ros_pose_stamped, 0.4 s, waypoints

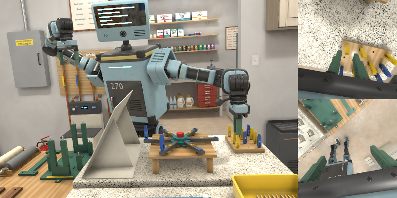R 326 -190 1317, 0 0 -100, 0 -100 0, 110. L 259 701 991, 0 -1 -100, -90 -43 0, 28. Base. Camera 1292 885 1336, -85 -50 -18, -50 86 -6
right_pose: {position: {x: 0.3259, y: -0.1904, z: 1.3169}, orientation: {x: 1.000, y: 0.001, z: 0.001, w: 0.002}}
right_gripper: {position: 0.1100}
left_pose: {position: {x: 0.2588, y: 0.7007, z: 0.9908}, orientation: {x: 0.846, y: -0.533, z: 0.003, w: 0.001}}
left_gripper: {position: 0.0284}
base: {forward: 0.0000, left: 0.0000, turn_left: 0.000}

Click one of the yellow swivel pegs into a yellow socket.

right_pose: {position: {x: 0.3261, y: -0.1905, z: 1.3168}, orientation: {x: 1.000, y: 0.001, z: 0.000, w: 0.002}}
left_pose: {position: {x: 0.2599, y: 0.7010, z: 0.9604}, orientation: {x: 0.851, y: -0.525, z: 0.002, w: 0.000}}
base: {forward: -0.0001, left: 0.0003, turn_left: 0.000}
